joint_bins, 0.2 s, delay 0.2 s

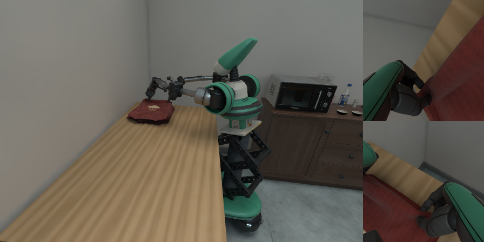R joints 106 15 -95 78 68 -71 123, 640 58 873, 8 54 -84, 69 -64 -34, 0, tips 14 39 123, 16 57 124, 7 45 63, -10 43 56, -22 42 51. L joints 105 14 -97 39 82 -52 -33, 784 168 870, 26 48 -84, -64 73 22, 0, tips 17 -39 123, 16 -58 124, 7 -45 62, -10 -43 56, -22 -42 51. Torso joints 165. Base. Camera -498 1199 1434, 59 -69 -42, -75 -66 4

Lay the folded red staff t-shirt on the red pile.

128 128 128 127 129 128 127 0 128 128 128 128 128 128 128 128 128 128 128 128 128 128 128 128 127 128 126 128 128 127 0 128 128 128 128 128 128 128 128 128 128 128 128 128 128 128 128 128 128 128
